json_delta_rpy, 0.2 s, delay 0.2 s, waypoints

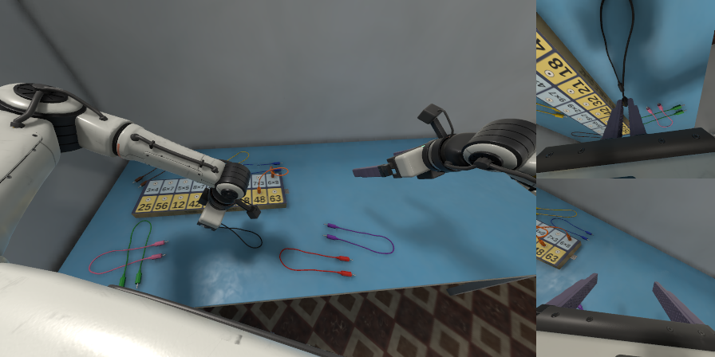R 594 -201 227, 61 24 -76, 54 -82 18, 128. L 369 276 87, 2 50 -86, -100 -4 -4, 12. Base. Head 14 48. Camera 146 19 588, 65 16 -74, 24 -97 0

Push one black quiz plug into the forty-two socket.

{"right": {"position": {"x": -0.1, "y": 0.3, "z": 0.2}, "rotation": {"roll": -0.1, "pitch": 0.0, "yaw": 0.0}}, "left": {"position": {"x": 27.0, "y": -0.5, "z": 20.4}, "rotation": {"roll": -14.6, "pitch": -2.7, "yaw": 1.3}, "grip": 0.00}, "base": {"forward": -0.1, "left": 0.0, "turn_left": 0.0}, "head": {"pan": -0.4, "tilt": 0.0}}
